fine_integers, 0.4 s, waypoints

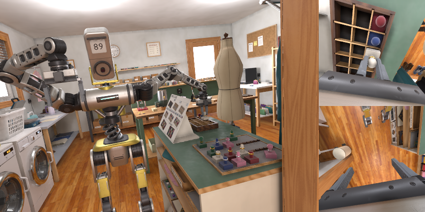R 378 -142 385, 0 0 -100, 0 100 0, 110. L -154 696 90, 0 1 -100, 0 100 1, 23. Base. Camera 1170 57 447, -96 21 -17, 23 97 -12
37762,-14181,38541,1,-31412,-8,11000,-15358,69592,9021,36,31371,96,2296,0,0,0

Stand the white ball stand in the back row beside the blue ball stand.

37761,-14172,38542,2,-31412,-7,11000,-15276,69506,8010,169,31215,84,18,4,0,0
